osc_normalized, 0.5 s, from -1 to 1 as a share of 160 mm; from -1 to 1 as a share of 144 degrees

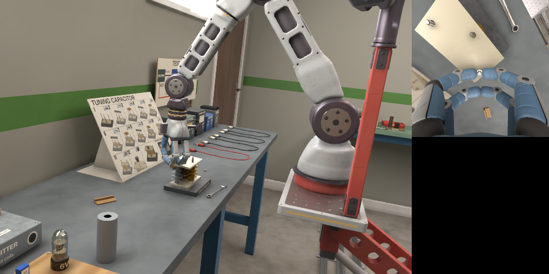R 703 50 94, 0 0 -100, -75 66 0, 6, tips 18 -12 131, 18 10 131, -18 7 131, -18 -7 131. Base. Camera 282 1070 442, 29 -93 -22, -94 -32 9

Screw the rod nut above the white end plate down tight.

[0.027, -0.040, 0.003, 0.001, -0.001, -0.160, 1.00, 0.000, 0.025, -0.012, 0.000, -0.031, -0.023, 0.000, -0.022, -0.015, 0.000, 0.022, -0.015, 0.000, 0.000, 0.000]
